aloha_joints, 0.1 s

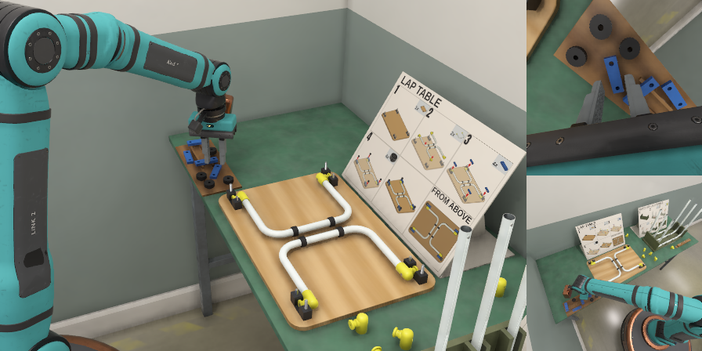R joints -33 10 111 0 59 -20, 603 351 750, 0 0 -100, -81 59 0, 29. Camera 138 -903 1546, 36 76 -54, 90 -44 -1
[-0.576, 0.175, 1.932, -0.006, 1.032, -0.358, 0.26]

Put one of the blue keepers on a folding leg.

[-0.576, 0.195, 1.956, -0.007, 0.988, -0.358, 0.26]
